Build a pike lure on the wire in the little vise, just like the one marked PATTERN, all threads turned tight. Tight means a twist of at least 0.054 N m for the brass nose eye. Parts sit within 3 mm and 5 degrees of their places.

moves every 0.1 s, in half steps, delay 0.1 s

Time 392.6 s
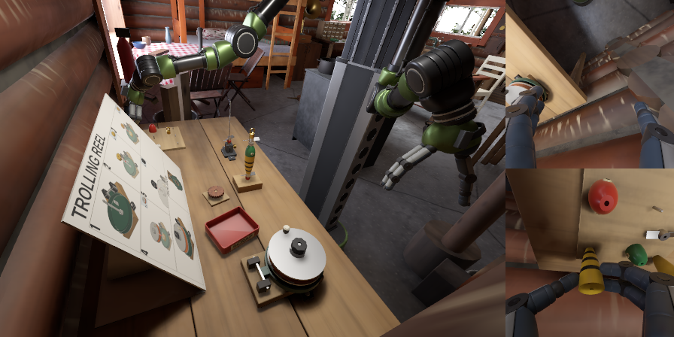C536 R386605453467591474562500421024t500479630i512520631m488520631e491530488 L596571338492596474597501474126t500575645i512426647m488426647e613553430

Rt500501500i500499500m500499500
Rt500503498i500498499m500499499
Rt500505497i500497498m500497498
Rt500506497i500496498
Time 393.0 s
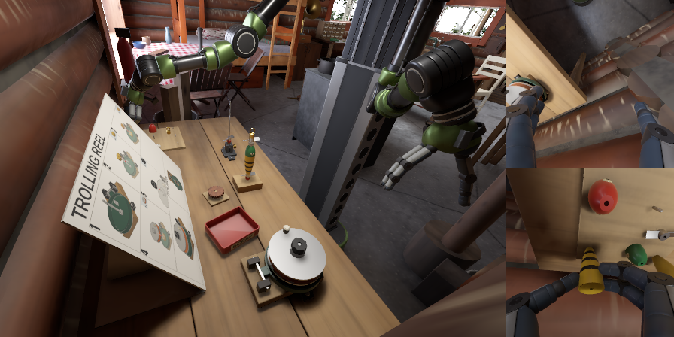C536 R387605453467591474562500421022t500481630i512520631m488520631e491530488 L596571338492596474597501474126t500575645i512426647m488426647e613553430

Rt500506497i500495498m500496498
hold
R501496501
R501488501t500505498
R501478501
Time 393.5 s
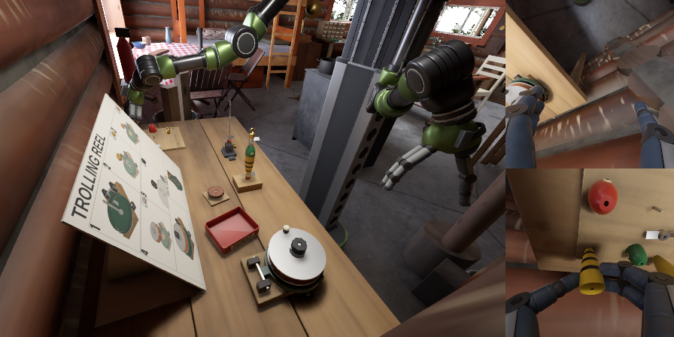C536 R387605453467591474562500421021t500481629i512520631m488520630e491530488 L596571338492596474597501474126t500575645i512426647m488426647e613553430

R501466501
R504456501499498501500
R510444499
R521436499500496500500
